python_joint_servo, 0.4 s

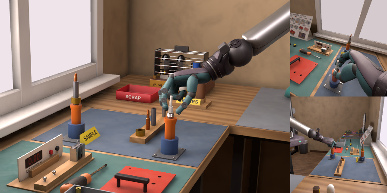R joints 45 61 64 117 -6 -4 -27, 503 208 130, -6 55 -83, 88 43 22, 21, tips 15 28 124, 24 64 125, 6 64 125, -10 40 66, -21 39 59. Torso joints 643. Camera -308 1147 471, 68 -69 -25, -71 -70 2
arm.servo_j([0.784, 1.062, 1.122, 2.047, -0.100, -0.075, -0.465])
arm.gripper.move(0.021)
arm.move_thumb(0.015, 0.028, 0.124)
arm.move_index(0.024, 0.064, 0.125)
arm.move_middle(0.006, 0.064, 0.125)
arm.move_ring(-0.010, 0.040, 0.066)
arm.move_little(-0.021, 0.039, 0.059)
torso.move(0.643)

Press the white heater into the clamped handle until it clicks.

arm.servo_j([0.683, 0.921, 1.068, 1.998, -0.180, 0.039, -0.546])
arm.gripper.move(0.019)
arm.move_thumb(0.015, 0.030, 0.124)
arm.move_ring(-0.011, 0.040, 0.066)
arm.move_little(-0.021, 0.039, 0.060)
